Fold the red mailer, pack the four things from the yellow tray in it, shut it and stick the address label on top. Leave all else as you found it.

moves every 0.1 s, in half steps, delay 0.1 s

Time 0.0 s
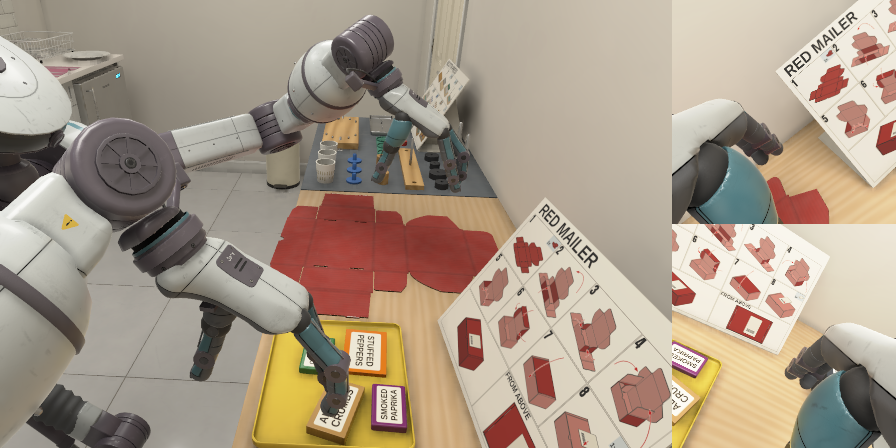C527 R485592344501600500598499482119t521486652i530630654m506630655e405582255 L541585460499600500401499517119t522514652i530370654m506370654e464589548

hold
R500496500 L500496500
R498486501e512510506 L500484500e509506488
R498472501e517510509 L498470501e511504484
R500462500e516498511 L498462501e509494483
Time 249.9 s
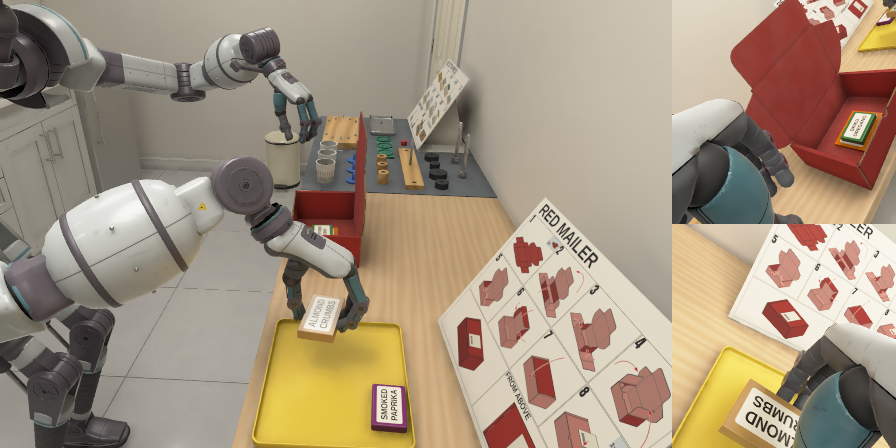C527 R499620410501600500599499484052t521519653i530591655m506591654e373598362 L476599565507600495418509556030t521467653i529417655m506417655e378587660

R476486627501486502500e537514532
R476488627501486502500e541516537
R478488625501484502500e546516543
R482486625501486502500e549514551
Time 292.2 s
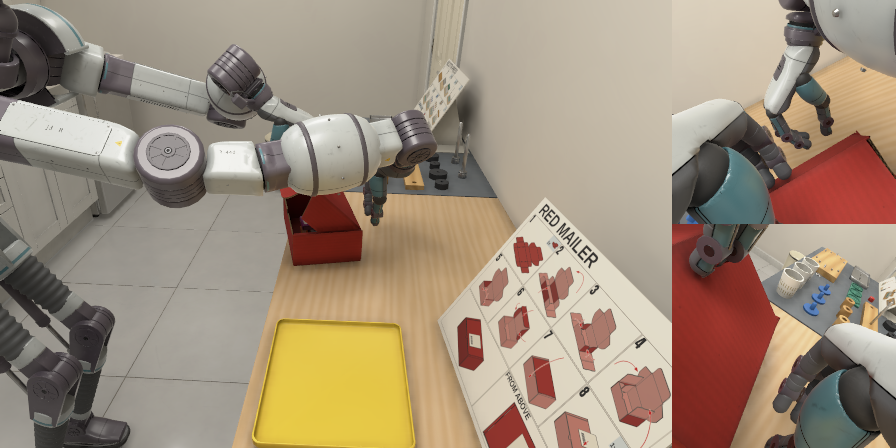C527 R525626508491600499489500599024t521536653i530580654m505580655e432578449 L483601510508600502403508479050t522477653i530407655m506406654e423592606

R494514522
R500502503
hold
R500500500 Lt500499500
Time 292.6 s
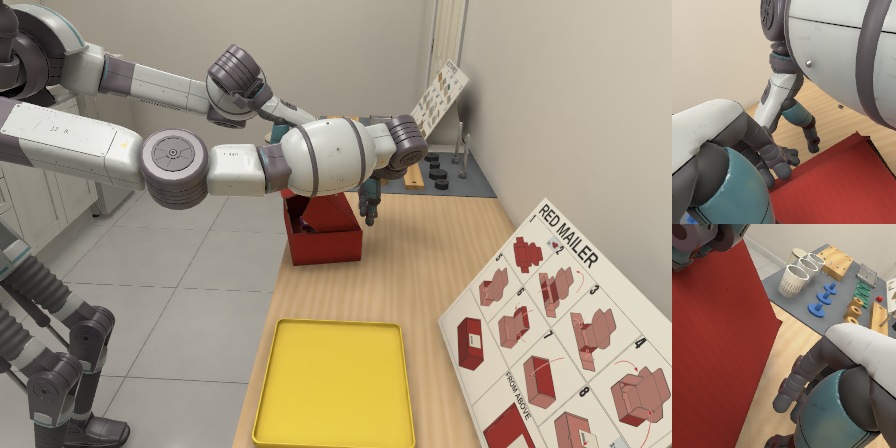C527 R523630516491600499489500599024t521536653i530580654m505580655e432580452 L483601510508600502403508479050t522477653i530407655m506406654e423592606

R492502499
R479506499500502500500 Lt499499500
R474510495 L506510501501500492500
R478506494 L514520502502502483500
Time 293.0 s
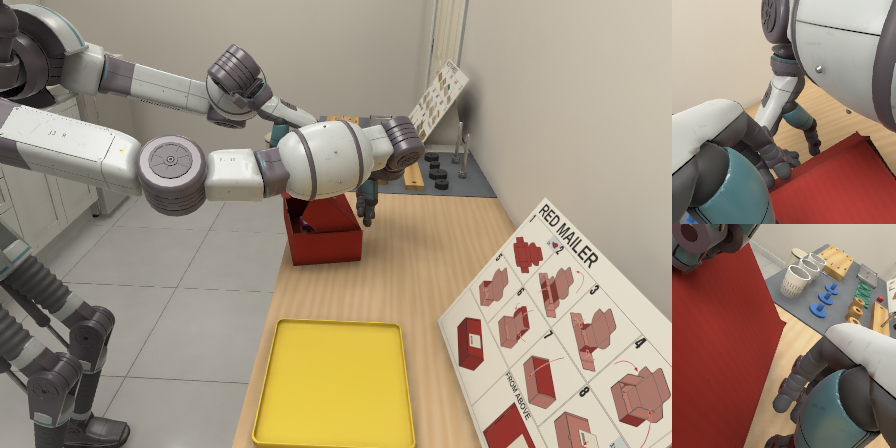C527 R521631516491600499490500599024t521536653i530580654m505580655e431583448 L483601510508600502403508479050t522477653i530407655m506406654e423592606

R488504497 L519530505504502482500
L522534509503502488500
L523538507
L525538506500500503500
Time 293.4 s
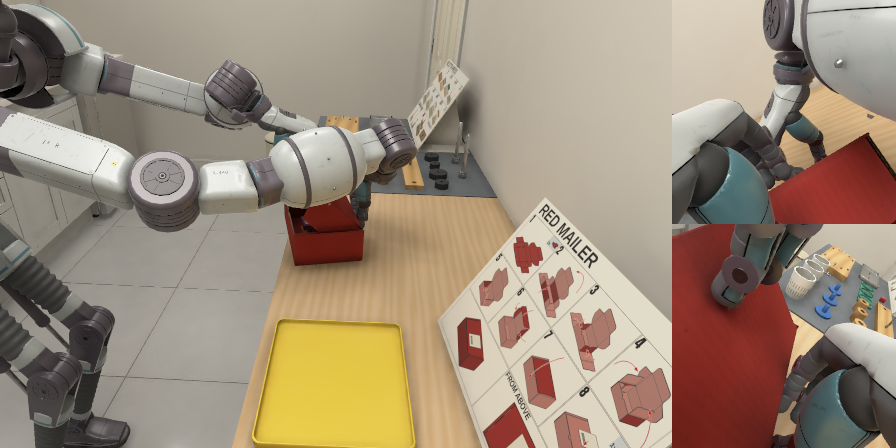C527 R518631515492600499490500600024t521536653i530580654m505580655e429587443 L487606511519598504404519481050t521477653i530407655m506406654e421594609

L516538505500500500500e492510506
L506538501501500489500e487512513
L493538500505498476500e484520515
L483534498506498468500
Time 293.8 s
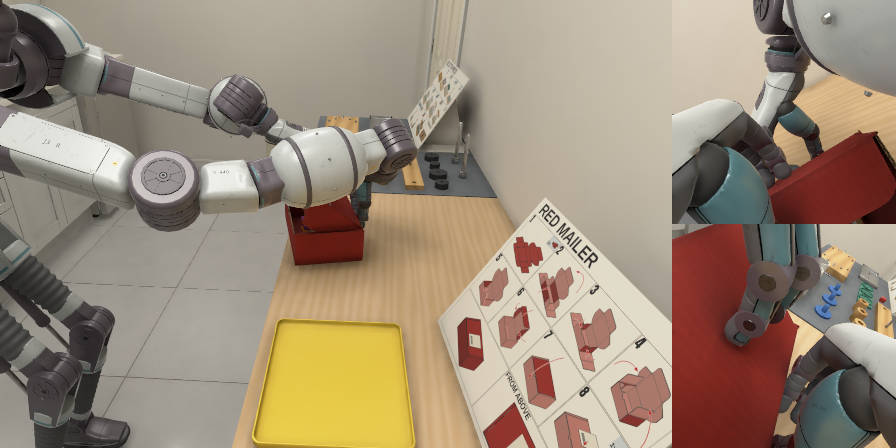C527 R518632515491600499490500600024t521536653i530580654m505580655e429587444 L490613512521598504404521481052t521479653i530407655m506406654e419597610

L476530495506500465500t501496499m500501500
L474526495508500464500
L468526494508500464500i500501500m500501500
L465524494508500464500t500496500i500504500m500502500e486520505
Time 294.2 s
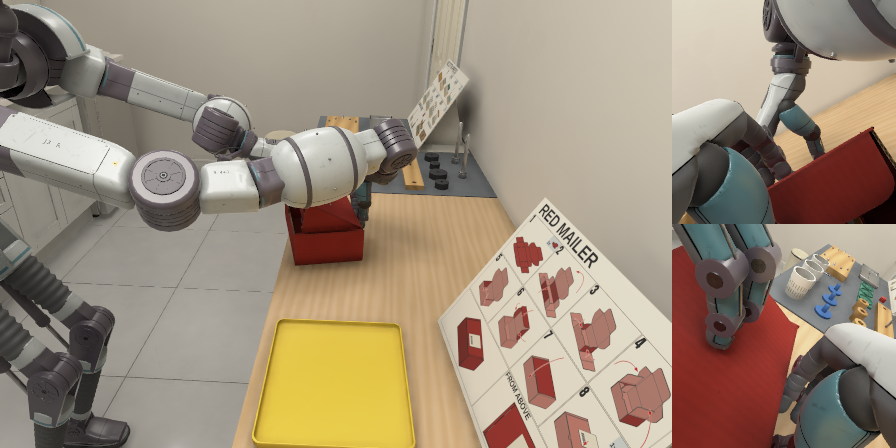C527 R518632515491600499490500600024t521536653i530580654m505580655e429587444 L486618511544589509413545482053t521478653i530405655m506404655e416602613

L474518495505500474500t500494500i500506499m500504499
hold
hold
hold
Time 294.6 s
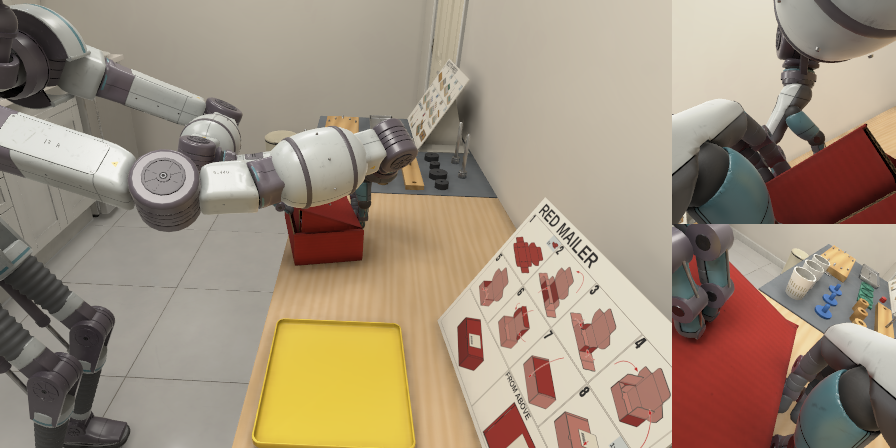C527 R518632515491600499490500600024t521536653i530580654m505580655e429587444 L482620510560579512423562484051t521476653i530405655m506404655e413605613

R518468468504510499500 L495502496498500517500
R537432434510518500500 L494500495494500532500
R539410410513522500500 L495498494492500539500t500497500i500504500e510492490
R525414405515526496500 L498502494492500539500t500498500i500502500m500502500e511490489
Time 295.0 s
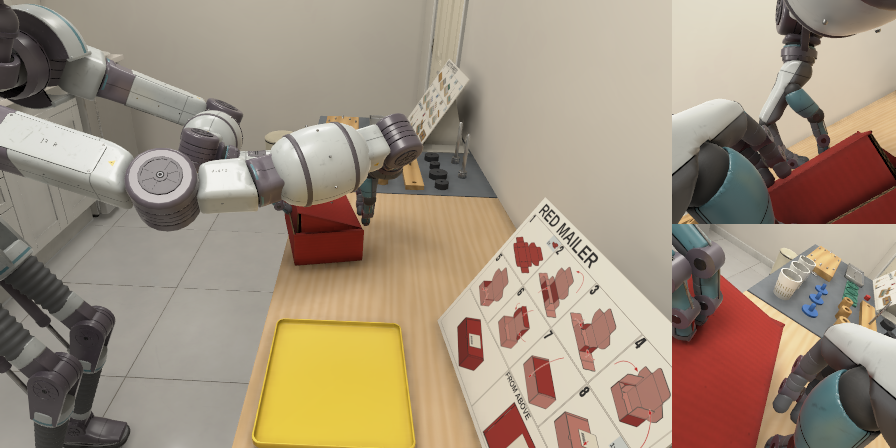C527 R522624508491600503497497600024t521536653i530580654m505580655e430584439 L481621510551585510416552483050t521475653i530407654m506405654e414605612

R509424397517534492500 L500504497492500539500m500501500
R496436392520542490500e444538359 L502508499492500539500t500504500i500498500m500501500
R485442388522548486500 L504516499492500536500m500502500
R480444389522550483500 L506518501493500530500m500503500
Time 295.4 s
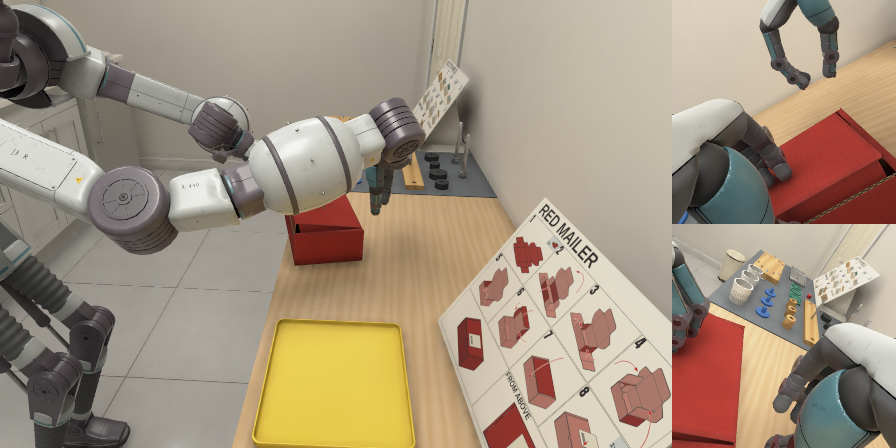C527 R525607487499599516521485597024t521536653i530580654m505580655e423586416 L480622509524597505405524480047t521474653i530408654m506405655e416604610

R481450399522546486500 L503514500496500518500m500503500
R484456417519538488500 L504506502500500507500
R490476455511522491500 L501504502500500503500m500503500
R497494487503508498500 L501504502
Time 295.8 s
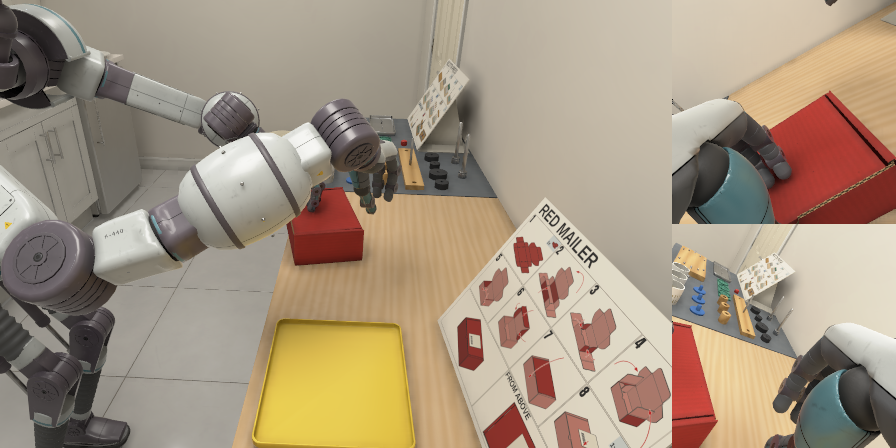C527 R522596465517595528549468581024t521536653i530580654m505580655e406595391 L480625509509600502402510480050t521477653i530407654m506406654e416605609

hold
hold
R500502500
hold
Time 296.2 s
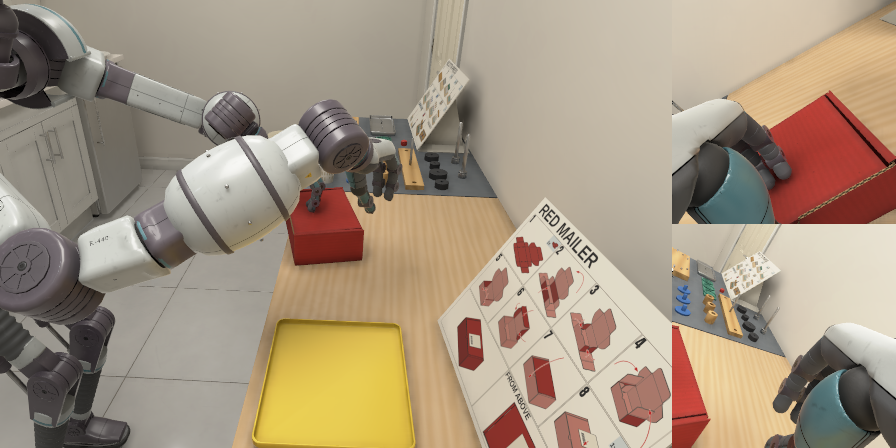C527 R522595464519594528552466579024t521536653i530580654m505580655e405596389 L480625509509600502402509480049t521477653i530407654m506408654e416605609

hold
L501508502
L501510502
L501512502m500500501
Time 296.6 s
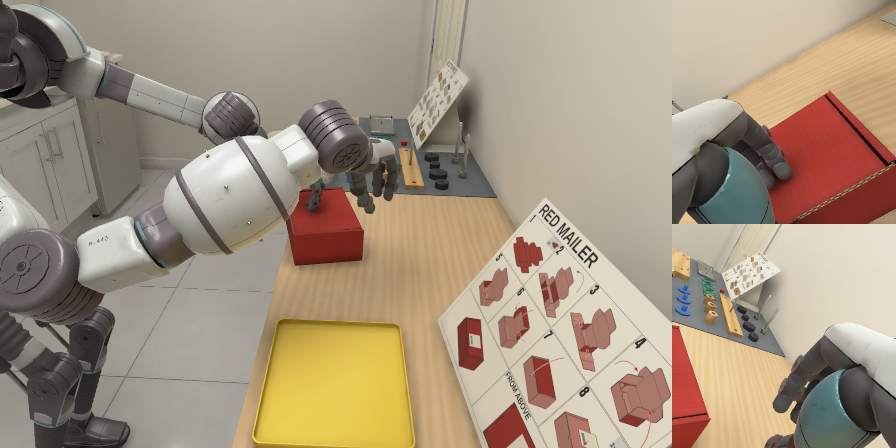C527 R522595464519594528552466579024t521536653i530580654m505580655e404596389 L480625509509600502402510480049t521477653i530407654m506408654e416605609

L501514502
hold
hold
L501486502t500497500i500502500m500503500e507488500
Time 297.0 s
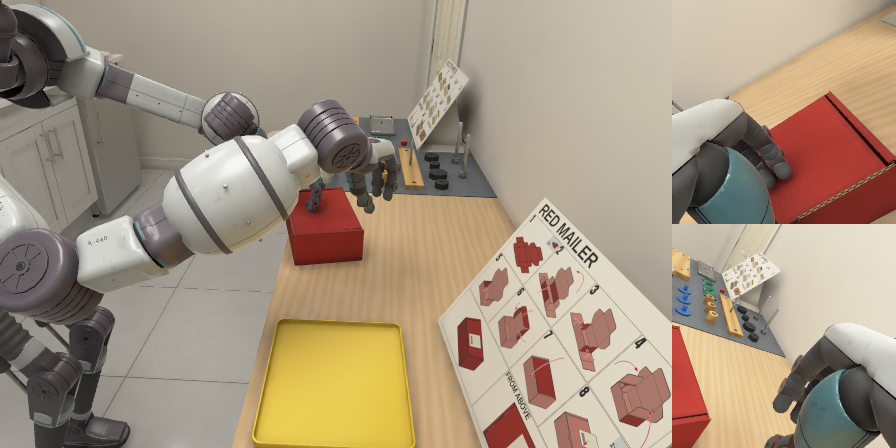C527 R522595464519594528552466579024t521536653i530580654m505580655e404596389 L480625509510599502403510480049t521477653i530407654m506408654e416605609

L500460507t500493500i500506500m500506500e511476501
L502448529t500490500i500509500m500509500e503472520
L500454556500500503500t500489500i500511500m500511500
R498500501 L500464588499500506500t500490500i500511500m500511500
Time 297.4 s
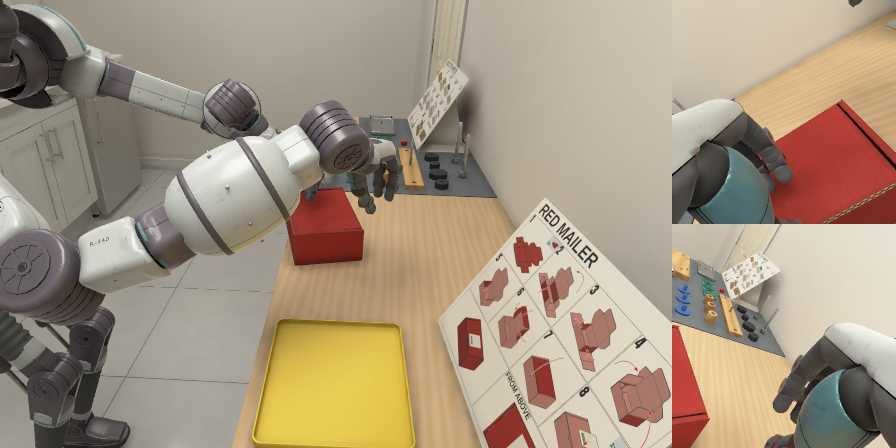C527 R522595463519594528552466579024t521536653i530580654m505580655e405596389 L480617513509600502402509480035t521469653i530414654m506415654e417601610

L504472610498500507500t500490500i500511500m500510500e459476587
L506478619498500507500t500496500i500504500m500505500e451472593
L506476619499500508500t500497500i500504500m500503500e448472590
L503476616t500500499i500501500e445472585
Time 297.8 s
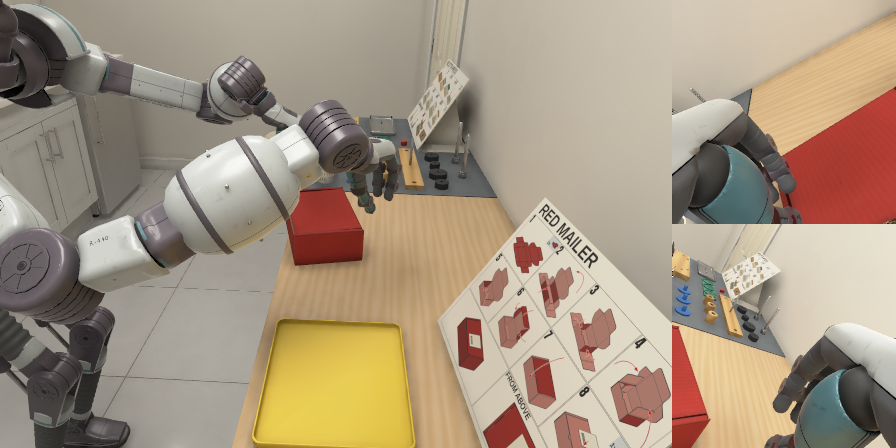C527 R522595464519594528552466579024t521536653i530580654m505580655e404596389 L481611537504600501402504480015t521460653i530424654m506425654e409596628

L502478607499500506500t500496499i500503499m500502499e444472575
L501486567t500498500i500501500m500501500
L501496524t500498500i500501500
Lt501495499i500503500m500502500
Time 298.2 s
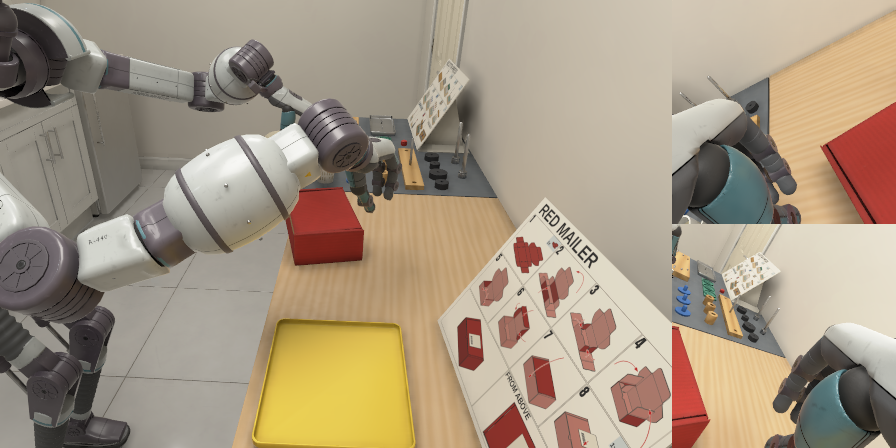C527 R522594464519594528552466579024t521536653i530580654m505580655e404596389 L481607555501600500402501480011t521457653i530426654m506427654e398591643

Lt500501500i500499500m500499500
Lt500498500i500501500m500501500
Lt499502501i500499500m500499500
L498498501
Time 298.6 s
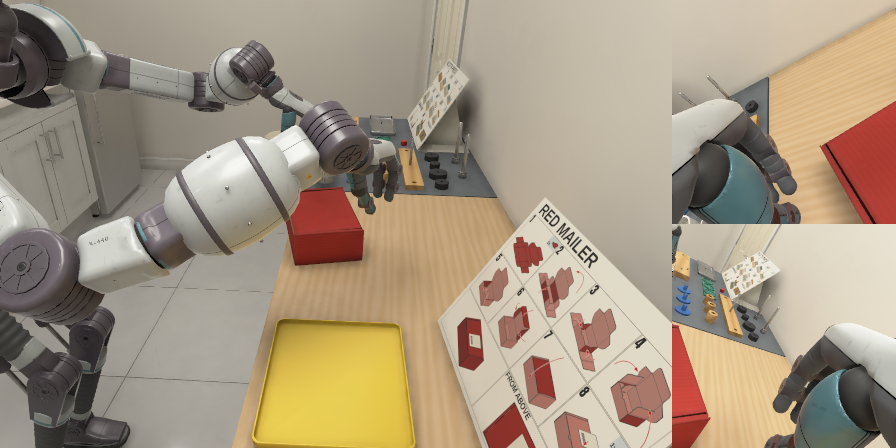C527 R522595463519594528552466579024t521536653i530580654m505580655e404596389 L481607555501600500402501480009t522456653i530427654m506427654e398591643

hold
L500500500
hold
hold
R500498500 L500498500
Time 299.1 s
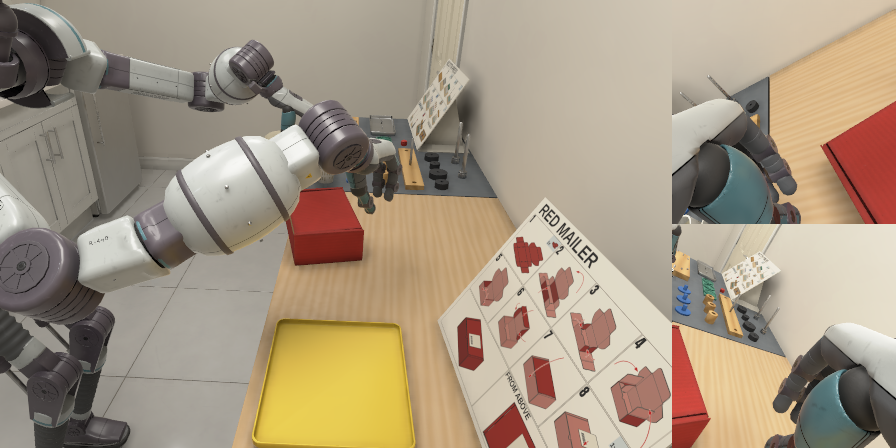C527 R522595463519594528552466579024t521536653i530580654m505580655e404596389 L481607555501600500402501480010t521457653i530427654m506427654e398591643

R500484500e502498509 L500486500e500512487
R500464500500500497500e501490522 L500466500e498518474
R501446502e501476527 L500450500500500497500e493508468
R500436500e502464529 L500440500e494498466
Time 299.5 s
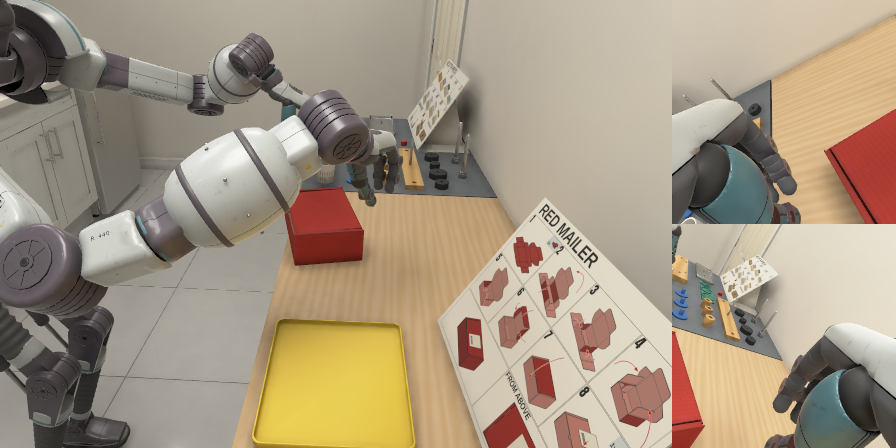C527 R522589463520594529551465578024t521536653i530580654m505580655e405595391 L481601555501600500402501480010t521457653i530427654m506427654e398593641

R498440501e501460527 L498444501e494492466
R498450501500500500500e497460522 L500452500e491484472
R500462500e493460520 L502462499e487480477
R502466499e493460523 L502466499e485484474
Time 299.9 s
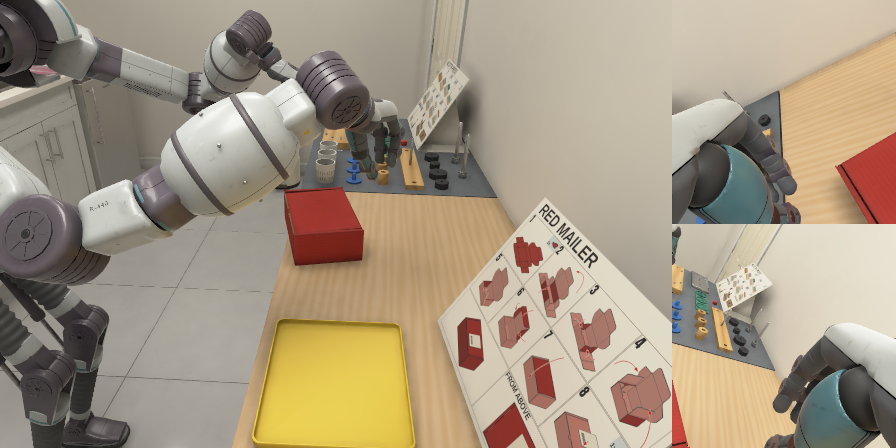C527 R522576463520594529551465578024t521536653i530580654m505580655e405586397 L481589555502600500402502480010t521457653i530427654m506427654e397590634

R500476500e491464527 L500474500e480490470
R501496502498500501500e488472530 L498490501501500502500e474498469
R500516500498500504500e491494522 L498510501500500503500e481516475
L500514500e493518485
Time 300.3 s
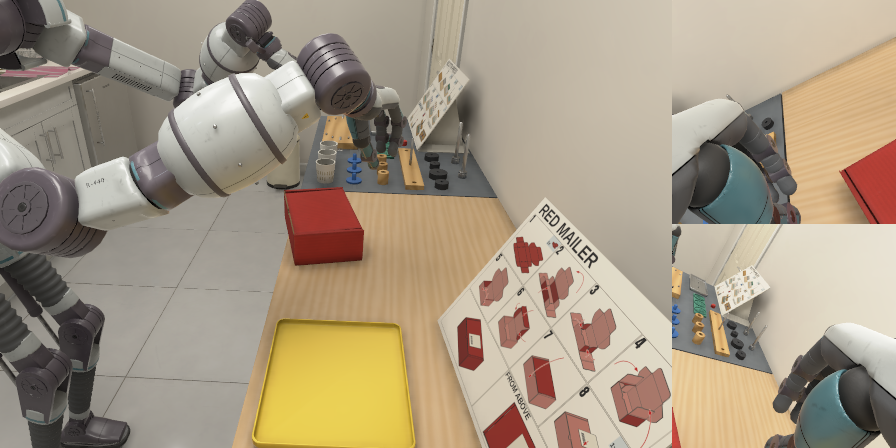C527 R522572463520594529551465578024t521536653i530580654m505580655e403578403 L481585555501600500402501480010t521457653i530427654m506427654e392588628

hold
L503490498502500499500
hold
R497500500
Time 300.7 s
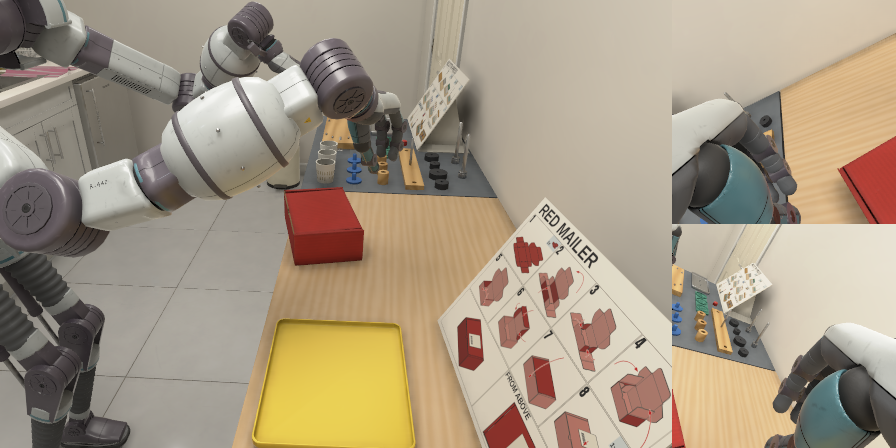C527 R522574463518594529552466579024t521536653i530580654m505580655e403579404 L481586555500600500402500480010t521457653i530427654m506427654e392590626

B501497499
B503491499
B506486499
B508481498
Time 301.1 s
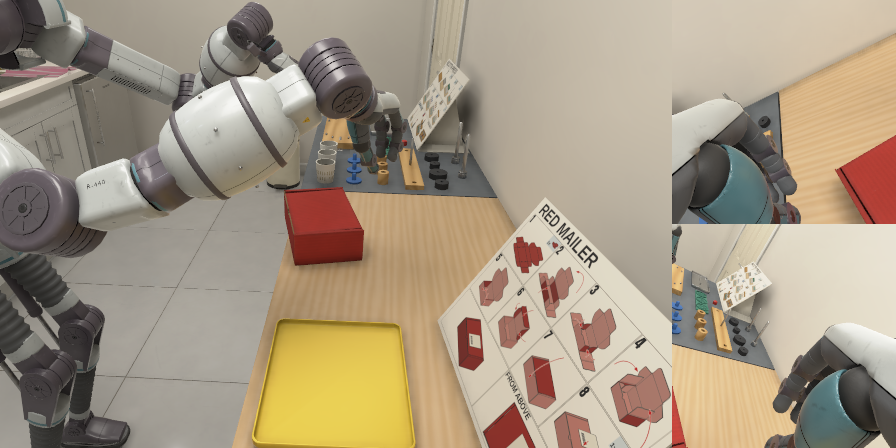C527 R523574462519594528552466579024t521536653i530580654m505580655e403579402 L481586553500600500402500480010t521457653i530427654m506427654e392590624

B510477496
B512473496
B513470496
B514467496
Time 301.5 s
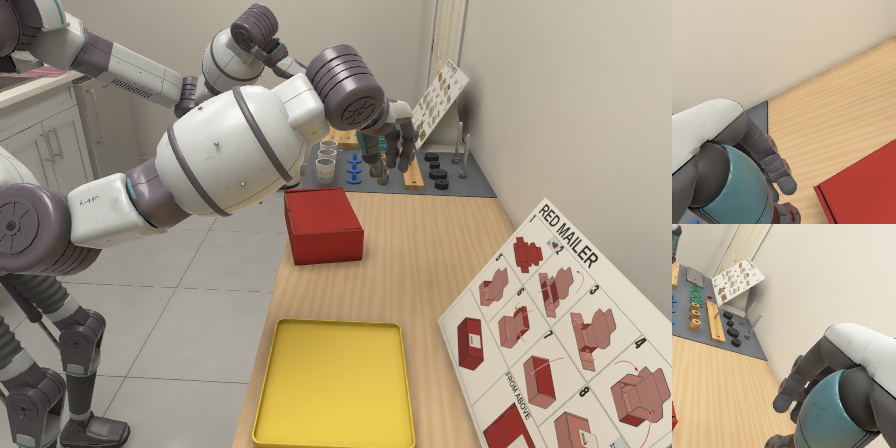C527 R526574448519594528553466578024t521536653i530580654m505580655e406579391 L486586540500600500402500481010t521457653i530427654m506427654e397590613

B515465496
B516464496
B516463496
B516464495
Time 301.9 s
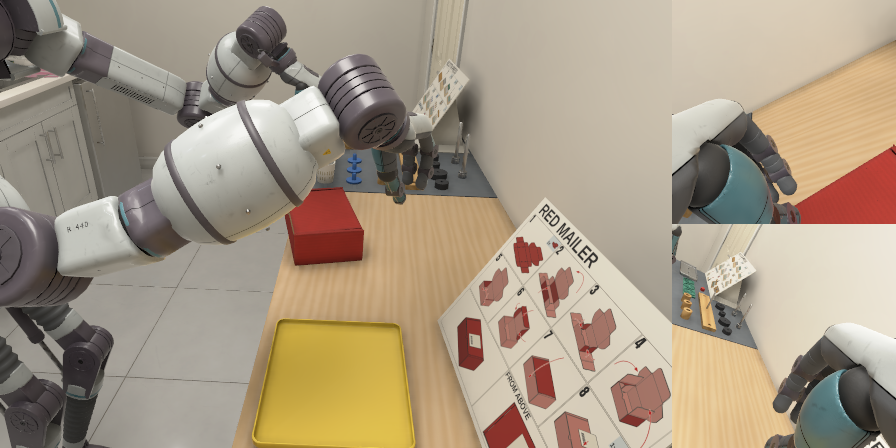C527 R532574429519594528554466577024t521536653i530580654m505580655e410579375 L493586521500600500402500483010t521457653i530427654m506427654e404590597

B515465495
B514467496
B513469497
R500498503 B512472496
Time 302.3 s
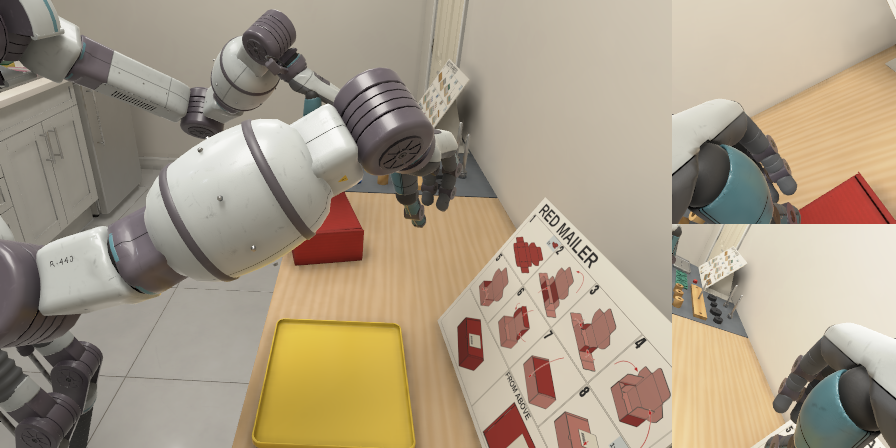C527 R537574410519594528555466577024t521536653i530580654m505580655e414579358 L499586503500600500401500484010t521457653i530427654m506427654e412590580

B510476497
B508481498
B506486498
B504491498
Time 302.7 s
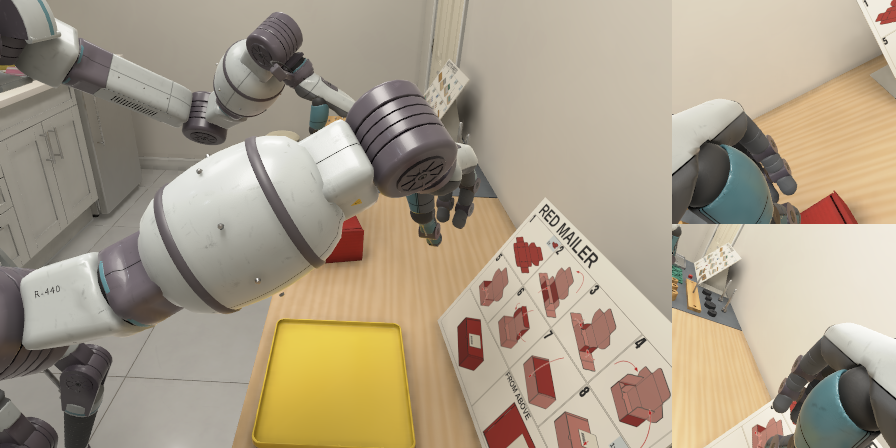C527 R540575398520594528555466576024t521536653i530580654m505580655e417579346 L502586491500600501401500485010t521457653i530427654m506427654e416590568

B502496499
hold
hold
R473504468504512495500t500498500i500502500m500503500 L482516552
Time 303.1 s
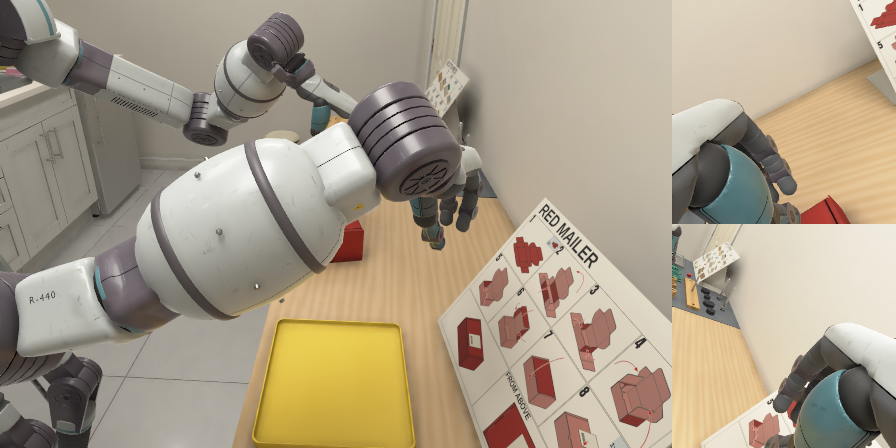C527 R540574397520594528555466576024t521536653i530580654m505580655e418579343 L503586490500600500401500485010t521457653i530427654m506427654e418590565

R448512432507526490500t500494500i500506500m500506500 L465530600500498500500
R433516416510530487500t500492500i500507500m500507500 L454536621500496500500
R434508420510530487500 L453530619
R436514420509530488500 L456534620500498500500e397478599
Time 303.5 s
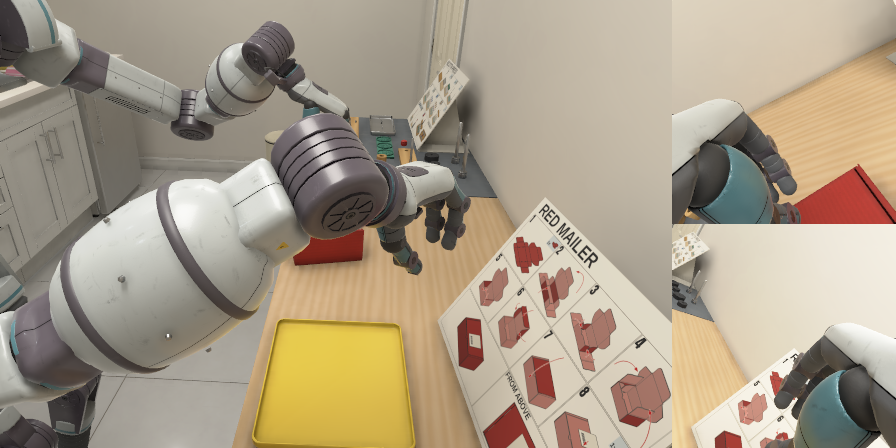C527 R530576382532591528565458563036t521530653i530586654m505586655e403589332 L496592510501600500401501483010t521457653i530427654m506427654e405592579

R440518422510528490500 L461538620498496501500e392468596
R442516421510528490500 L461538620
R442514421509528488500 L460536616501498502500
R449514436507524490500 L460532606501498502500
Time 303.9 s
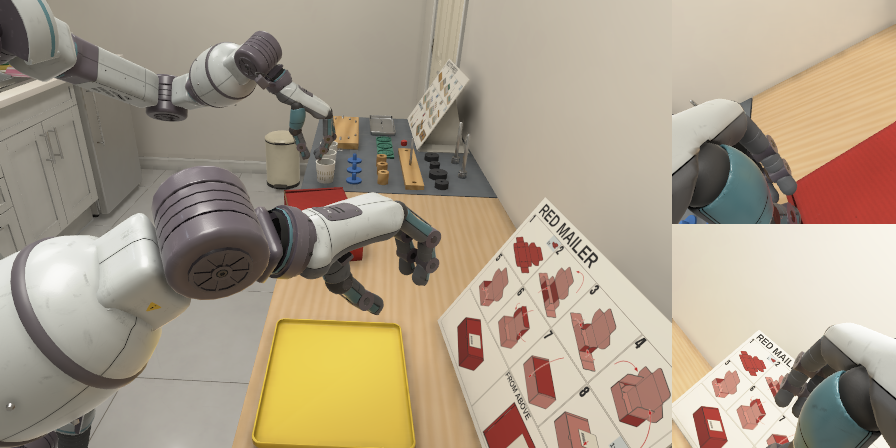C527 R518579365545585525573448544040t521528653i530588654m505588655e381598321 L487600536500600500402500482010t521457653i530427654m506427654e381585600

R462512451505518494500 L466526594500496500500
R476510465504514495500 L476522574
R488508481 L489516541
hold
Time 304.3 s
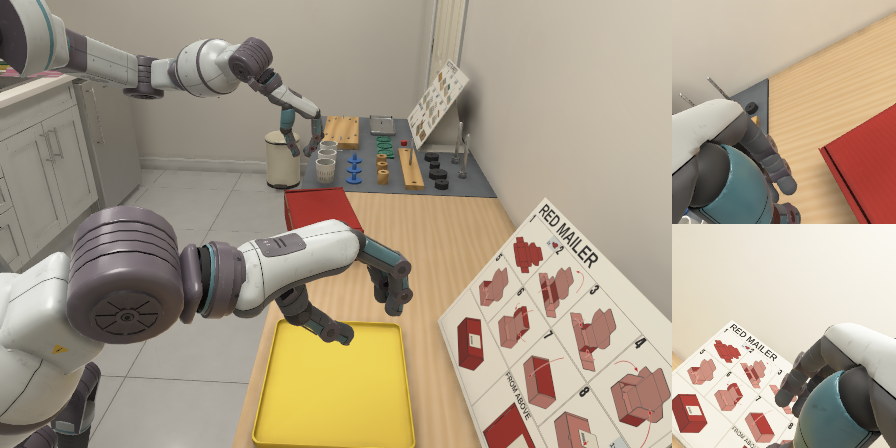C527 R510580355553582522575442532040t521528653i530588654m505588655e365604316 L480606554500600499402500480010t521457653i530427654m506427654e361574613

R503502498
hold
hold
hold
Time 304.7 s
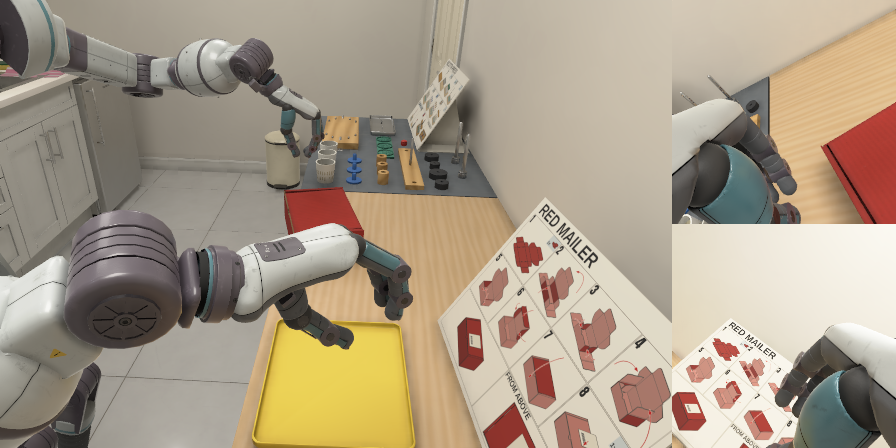C527 R511581355553582522575442532040t521528653i530588654m505588655e364604316 L480606554500600500402500480010t521457653i530427654m506427654e360573614

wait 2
R500500500
R501500502
R504500502
R512500503502502499500e507498500
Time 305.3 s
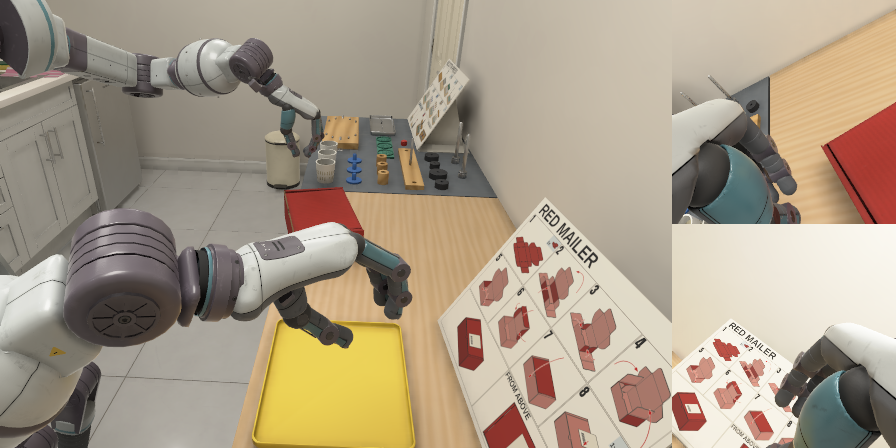C527 R511581355553582522575443532040t521528653i530588654m505588655e364604316 L480606555500600500402500480010t521457653i530427654m506427654e360573614

R521502504502504499500e509490496
R526504505502506499500e511484491
R532502506503506498500e513478487
R535508506503506498500e515476486
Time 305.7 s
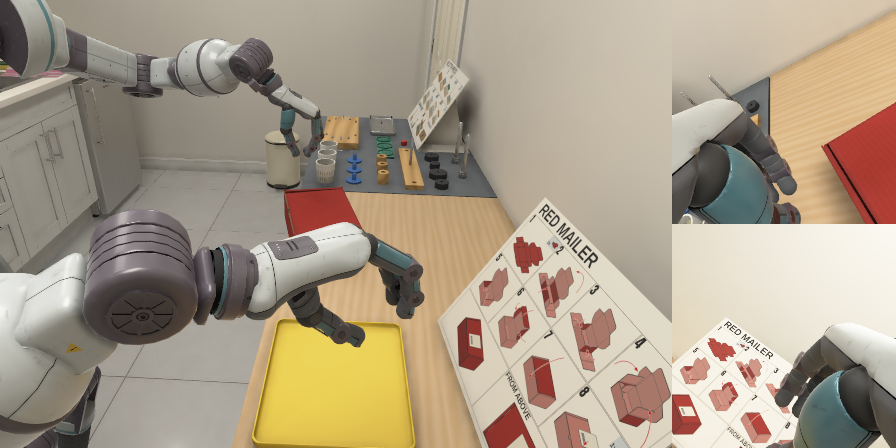C527 R515581356554581521576442530040t521528653i530588654m505588655e367602315 L480606555500600500402500480010t521457653i530427654m506427654e360573614

R540508502502508496500e515470483
R543510500501508494500e517466482
R546512498502508493500e517462479
R545514493502508493500e516458478
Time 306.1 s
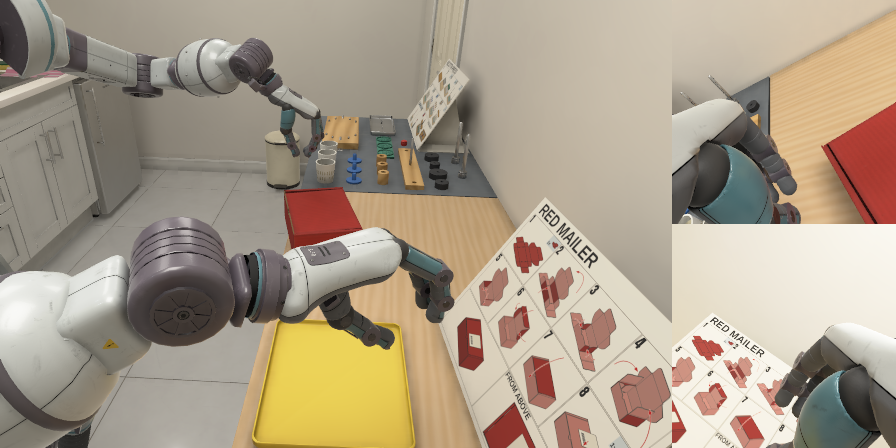C527 R524583356557580520576440525040t521528653i530588654m505588655e370595312 L480606555500600500402500480010t521457653i530427654m506427654e360573614

R543516487501508492500e516456478
R543516480500508490500e512454476
R538520474501506489500e512450476
R534522466501506489500e508448474
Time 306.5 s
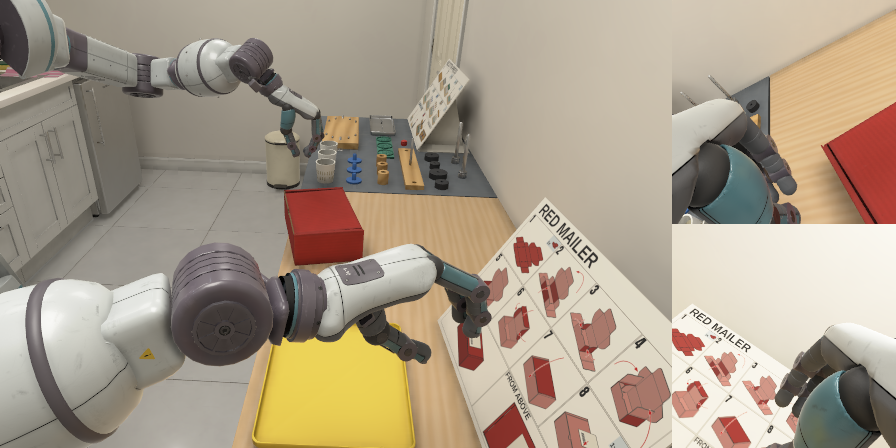C527 R534586354562576517574435520040t521528653i530588654m505588655e374586307 L480606555500600500402500480010t521457653i530427654m506427654e360573614

R527524457500504490500e505446474
R519526450500502490500e503446475
R512522440500502490500e498444474
R504526434498500491500e496446475
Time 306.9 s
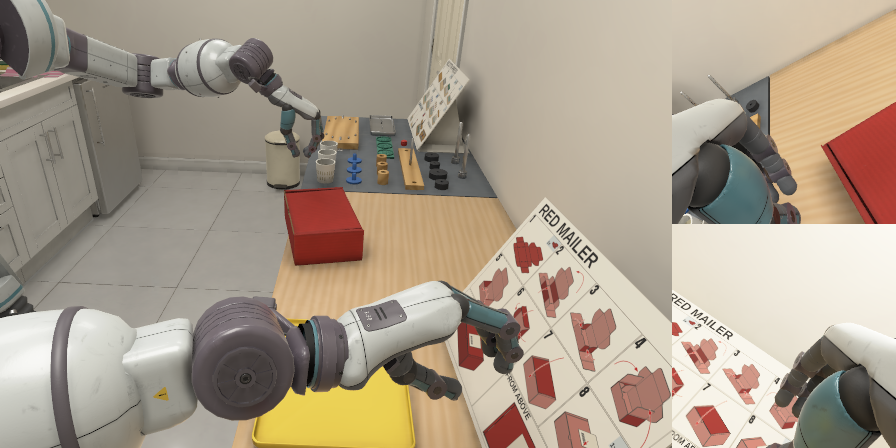C527 R541590345569571515569430517040t521528653i530588654m505588655e375574301 L480606555500600500402500480010t521457653i530427654m506427654e360573614

R496528430498498494500
R487526424498496494500
R478526419499494496500e485448477
R470526415499494498500e483452478
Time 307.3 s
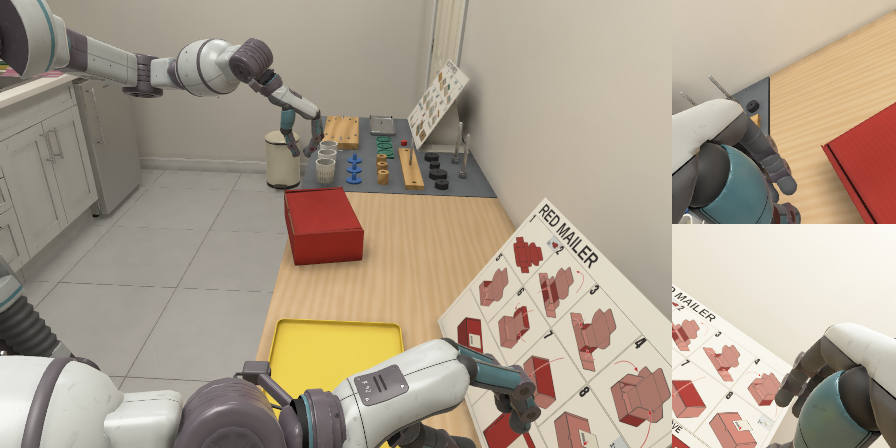C527 R540596330573567515565426519040t521528653i530588654m505588655e374563296 L480606555500600500402500480010t521457653i530427654m506427654e360573614

R463526415498492501500e481454479
R455526416500492503500e483456481
R452526418499492506500
R449524421499494506500
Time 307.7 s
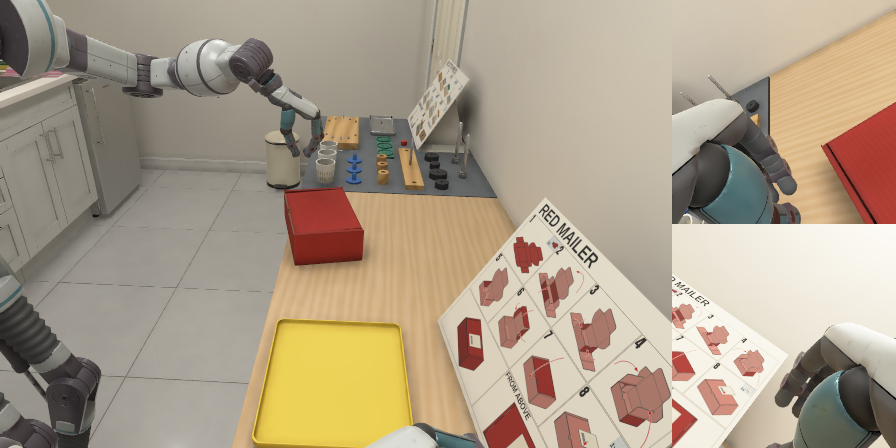C527 R533602312572567519563426523040t521528653i530588654m505588655e370553292 L480606555500600500402500480010t521457653i530427654m506427654e360573614

R446524426500494507500
R446520433502492509500e483468488
R448518439502494509500e484468489
R453516445502496509500e486476491
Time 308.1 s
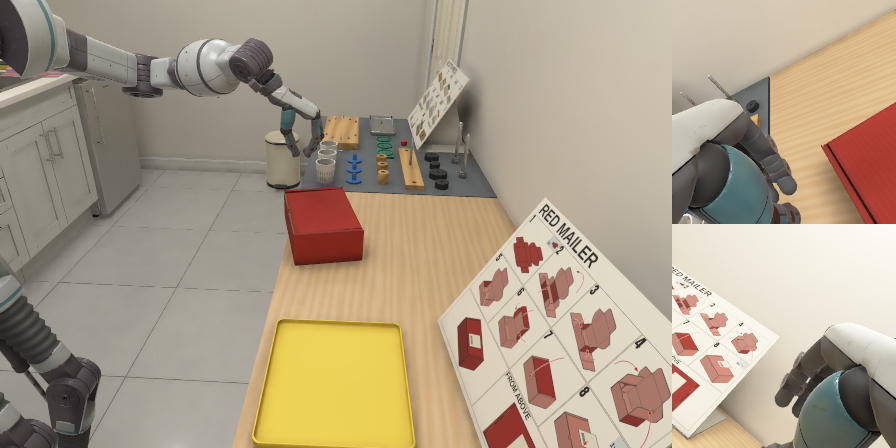C527 R521607296568570522565429527040t521528653i530588654m505588655e365547288 L480606555500600500402500480010t521457653i530427654m506427654e360573614

R458516454500496507500e487484493
R464510462500496507500
R471508472502496506500
R481506482501498504500
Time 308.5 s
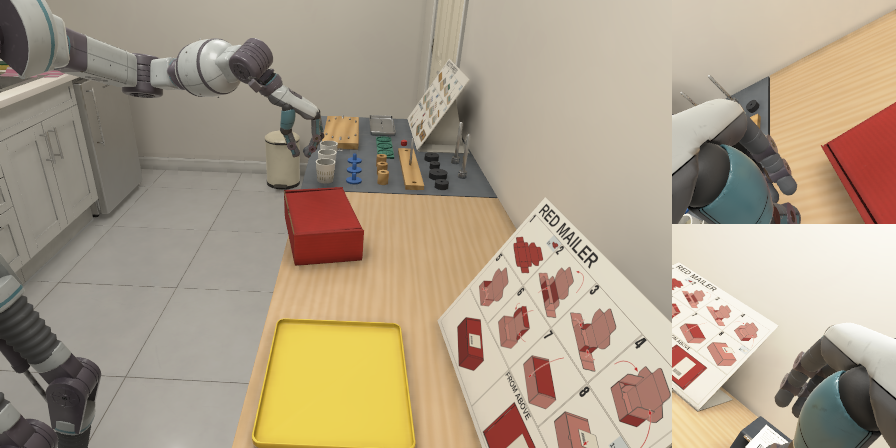C527 R511610286564573525567432528040t521528653i530588654m505588655e361543287 L480606555500600500402500480010t521457653i530427654m506427654e360573614

R490504490
R496500495
L500500500
hold
